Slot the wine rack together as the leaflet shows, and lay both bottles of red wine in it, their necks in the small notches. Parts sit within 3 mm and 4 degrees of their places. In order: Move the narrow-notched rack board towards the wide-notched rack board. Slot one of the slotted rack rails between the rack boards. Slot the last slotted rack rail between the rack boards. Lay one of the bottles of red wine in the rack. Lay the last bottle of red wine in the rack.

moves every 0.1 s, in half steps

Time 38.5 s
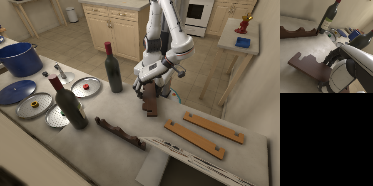C545 R512630381498600499400498506067t521520676i534608678m509609678r486561580l469559572e528530480

R506498511502538499500
R506498511502538499500
R506498511502536499500
R506496511502536499500
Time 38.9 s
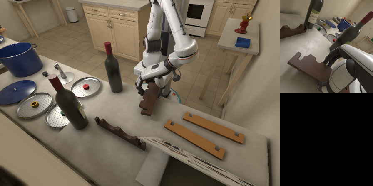C545 R514630383498600500406498534067t521520676i534608678m509609678r486561580l469559572e529532473

R504496512502536499500
R504496512500538497500
R504498512500538497500
R503498513500536500500
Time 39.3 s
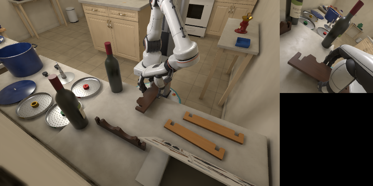C545 R515629385499600500419499559067t521520676i534608678m509609678r486561580l469559572e529535467

R503496513500536500500
R503496513502538499500
R503496513502538499500
R503498513502536499500
